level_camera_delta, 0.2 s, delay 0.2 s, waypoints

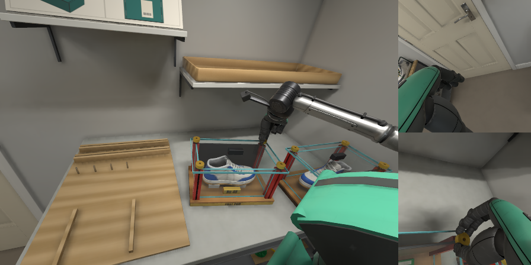R 264 318 508, -1 100 0, 46 0 89, 14, tips 15 33 124, 24 59 125, 5 64 125, -10 43 56, -22 42 51. L -575 72 -87, 0 100 0, 66 0 -75, 96, tips 15 12 123, 21 -106 124, 4 -106 125, -13 -107 122, -28 -104 102. Base. Head -42 26. Camera 493, 5 52 85, 100 -9 0

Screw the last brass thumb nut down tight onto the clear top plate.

R504500499500511500487t503523492i498489496m501485495r500500500l501499501 L501500500501500500500 B500500500
